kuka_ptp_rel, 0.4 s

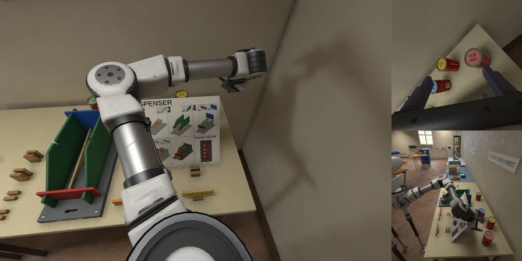R joints -29 108 89 106 120 89 -49, 831 -163 282, 70 20 -68, -28 -81 -52, 92. Torso joints 661. Base. Head -5 48. Camera 249 -7 651, 67 -6 -74, -9 -100 0

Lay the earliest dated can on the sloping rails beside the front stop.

PTP_REL {A1 5.48, A2 -1.75, A3 5.63, A4 -3.79, A5 8.87, A6 5.63, A7 -16.61}
